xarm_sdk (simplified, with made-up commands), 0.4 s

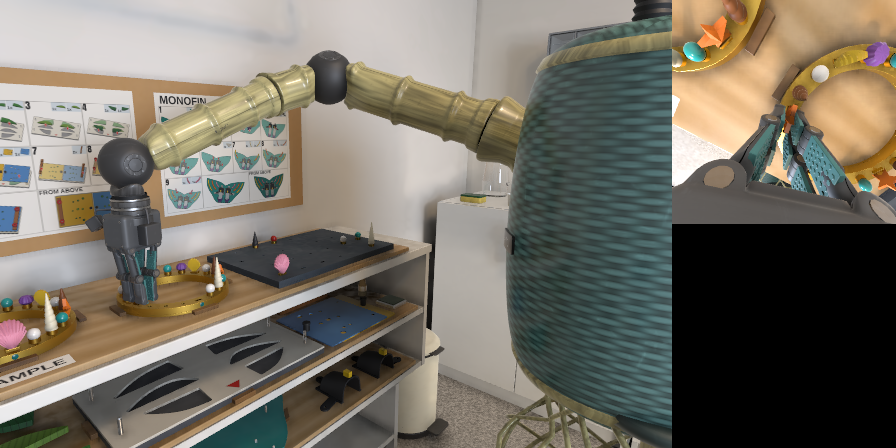R 826 11 877, 0 0 -100, -23 -97 0, 10. Base. Camera 332 661 1162, 19 -96 -21, -98 -20 0
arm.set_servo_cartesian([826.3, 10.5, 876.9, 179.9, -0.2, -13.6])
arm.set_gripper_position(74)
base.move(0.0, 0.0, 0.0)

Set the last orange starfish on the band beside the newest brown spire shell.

arm.set_servo_cartesian([826.2, 11.2, 871.4, 179.9, -0.2, -13.6])
arm.set_gripper_position(0)
base.move(0.0, 0.1, 0.0)
